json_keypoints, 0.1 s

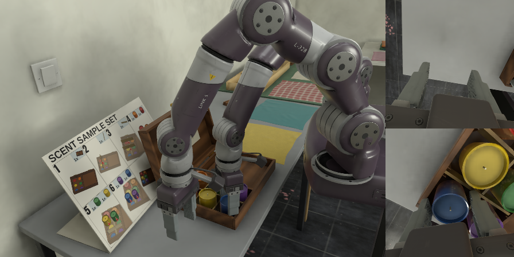R 329 191 54, 1 0 -100, 61 -80 0, 60. L 378 386 133, 1 0 -100, -13 -99 0, 61. Base. Camera 106 869 650, 38 -81 -45, -92 -40 -6
{"right": {"points": [328.3, 190.5, 173.7, 304.8, 222.5, 53.6, 353.2, 158.9, 53.8]}, "left": {"points": [377.6, 385.3, 253.3, 373.1, 345.5, 133.2, 383.7, 425.6, 133.4]}, "base": [0.0, 0.0, 0.000]}

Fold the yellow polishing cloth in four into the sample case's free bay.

{"right": {"points": [328.7, 189.5, 184.4, 303.4, 224.0, 64.4, 355.5, 155.7, 64.5]}, "left": {"points": [377.7, 385.2, 253.4, 373.2, 345.4, 133.3, 383.6, 425.5, 133.5]}, "base": [0.0, 0.1, 0.000]}
